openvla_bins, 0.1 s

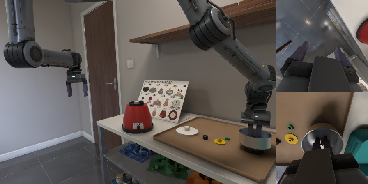R 481 197 670, 4 99 14, 78 5 -63, 15. L -360 14 970, 5 99 14, 98 -2 -20, 94. Base. Camera 365, -5 -99 -14

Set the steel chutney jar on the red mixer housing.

128 128 128 128 128 128 0 128 128 128 128 128 128 255 128 128 128
